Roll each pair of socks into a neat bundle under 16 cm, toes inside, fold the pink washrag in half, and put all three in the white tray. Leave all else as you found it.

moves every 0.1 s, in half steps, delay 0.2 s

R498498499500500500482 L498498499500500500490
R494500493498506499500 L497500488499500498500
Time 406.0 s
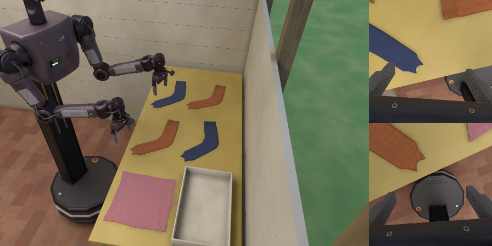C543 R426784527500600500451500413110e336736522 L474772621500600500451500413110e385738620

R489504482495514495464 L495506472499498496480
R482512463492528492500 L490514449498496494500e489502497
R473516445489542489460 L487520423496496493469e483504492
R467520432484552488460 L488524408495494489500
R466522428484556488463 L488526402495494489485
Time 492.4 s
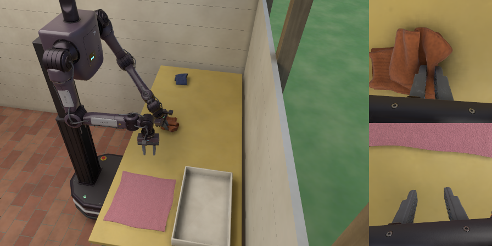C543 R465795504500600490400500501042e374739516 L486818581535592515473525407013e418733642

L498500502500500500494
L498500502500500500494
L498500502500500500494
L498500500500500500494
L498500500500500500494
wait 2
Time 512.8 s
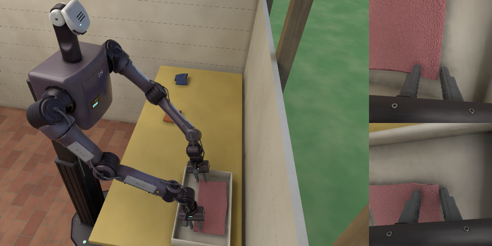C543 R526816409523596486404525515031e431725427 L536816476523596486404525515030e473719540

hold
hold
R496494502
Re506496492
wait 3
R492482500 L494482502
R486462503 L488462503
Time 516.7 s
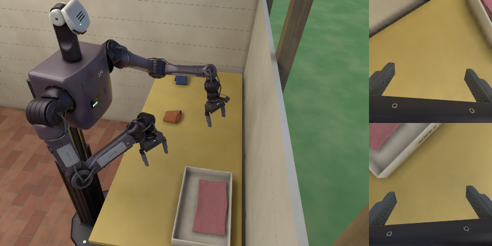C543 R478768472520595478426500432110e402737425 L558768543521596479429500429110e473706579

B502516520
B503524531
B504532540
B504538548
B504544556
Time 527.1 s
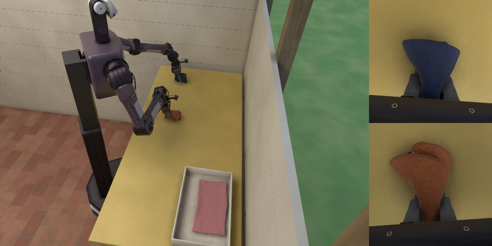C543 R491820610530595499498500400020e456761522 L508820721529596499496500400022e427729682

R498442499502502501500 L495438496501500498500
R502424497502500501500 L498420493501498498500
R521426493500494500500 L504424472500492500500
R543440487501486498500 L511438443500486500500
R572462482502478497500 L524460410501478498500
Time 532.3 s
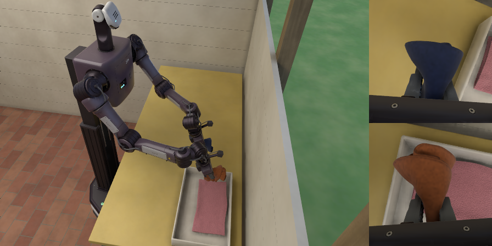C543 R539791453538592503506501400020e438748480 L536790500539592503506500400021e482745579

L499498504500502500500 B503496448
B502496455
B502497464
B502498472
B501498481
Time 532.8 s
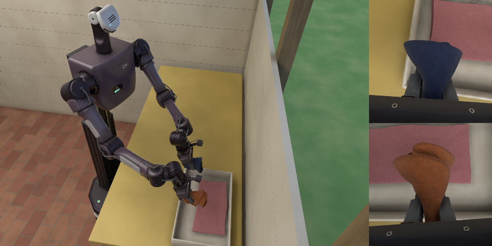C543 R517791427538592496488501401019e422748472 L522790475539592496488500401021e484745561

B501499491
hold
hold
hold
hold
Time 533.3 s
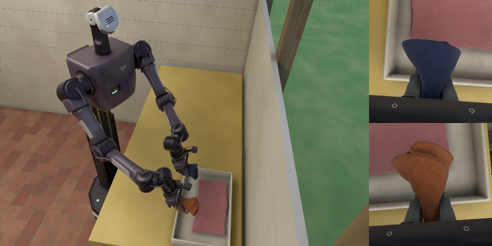C543 R511790422538592494483501401019e419748471 L518790468539592494483500401021e484745558

hold
L499498503
hold
hold
hold
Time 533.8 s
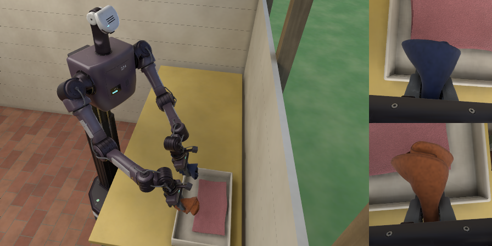C543 R511790422538592494483501401019e419748471 L519790469539592494483500401021e484745558

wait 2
R510510505 L510510505
R524526506 L523528504500500500500
R536544505498500501500 L536548505
R543558505497498499500 L543560507
R531560503 L533562507498500501500
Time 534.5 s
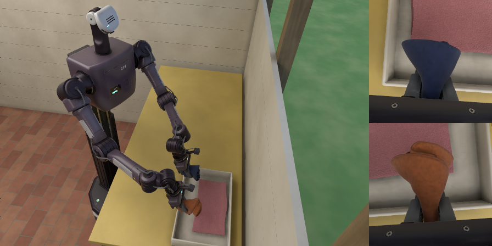C543 R516797422538592495484501401019e420745469 L523796469539592494484501401021e487743558

R514556503 L517558504
R503552503 L503552503
R500546504 L497546503
R498536505 L497536503
R497522503500500500540 L500522504500500500540
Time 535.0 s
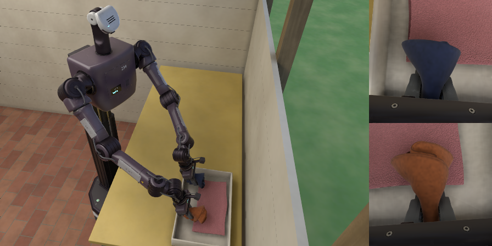C543 R521813422539592494485500401019e423742467 L528813469538592494485500401021e489741557

R497506503498500501540 L499506503500500500540
R497496503500502500540 L496496501500500500540
R495492504500502500540 L495492504500500500540
R495490504500500500540 L495492504500502500540
R495490504500500500529 L497492503500502500534
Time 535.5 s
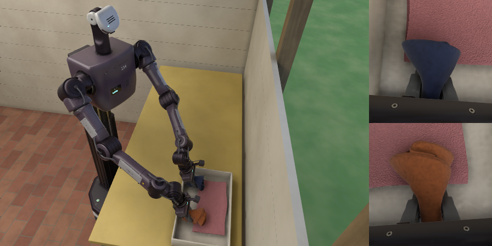C543 R520815422538592494485500401041e424741467 L528815469539592495485500401036e489741556

R495490504 L497492503
L497494503
hold
hold
hold
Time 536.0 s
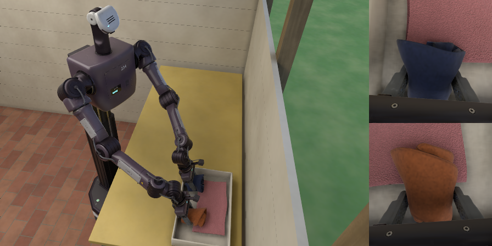C543 R520814422538592494485500401070e423742467 L527814469538592494484500401070e489741557

hold
hold
R491482504500500500503 L493482505
R483464507500500500505 L485464506500500500505
R475442508 L473444508
R467426509500502500500 L466428511e493512509
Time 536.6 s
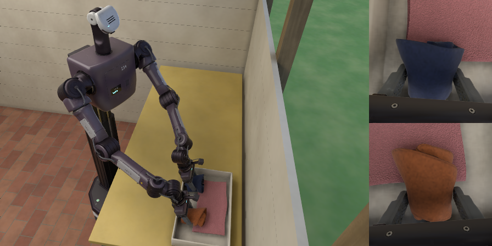C543 R519810423538592494485500401070e420744467 L526810469538592494484500401070e489742558

R461424509499508498500 L469424521499508498500e492518518
R456434508499516496500 L476434533499516496500e489526532
R452452508498528494500 L484454551498528494500
R447468508497538493500 L489468566497538493500
R447476508497542493500 L493478571497542493500
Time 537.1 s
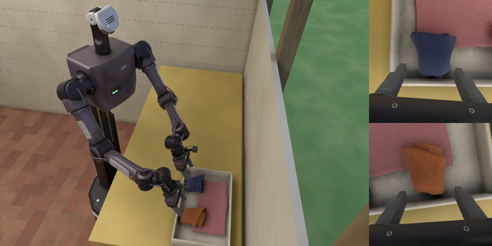C543 R506792424540590486468499405075e411753474 L518792478540590486468499405075e486750568

R449478507497542493500 L495480569497542493500
R461486504498532494500 L495486553498532494500
R475492503499520496500 L496492534500520496500
R487496501499510498500 L498498516501510497500
L498500505
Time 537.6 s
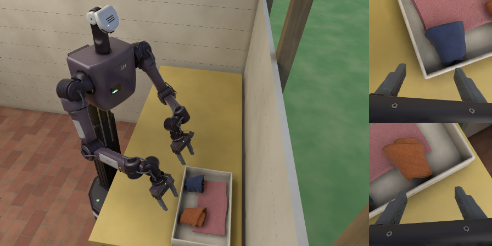C543 R495788425539588472442500419075e398759480 L517788492539588472442500418075e485755587

hold
hold
R499496503
hold
hold
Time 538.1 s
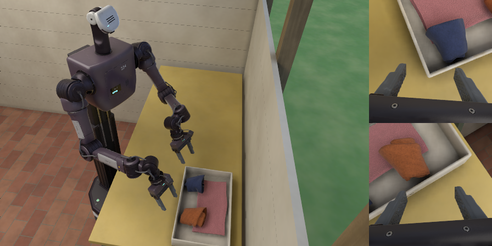C543 R495788425539588472442500419075e398759480 L517788492539588472442500419075e484756587

hold
hold
hold
hold
hold
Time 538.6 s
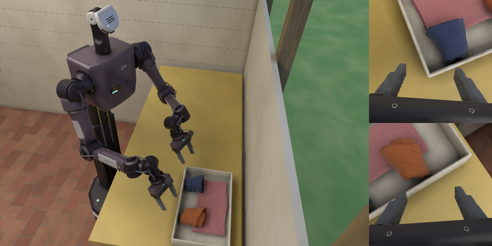C543 R495788425539588472442500419075e398759480 L517788492539588472442500419075e484756587

hold
hold
hold
hold
hold
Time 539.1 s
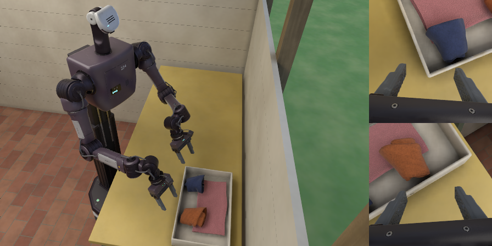C543 R495788425539588472442500419075e398759480 L517788492539588472442500419075e484756587

done
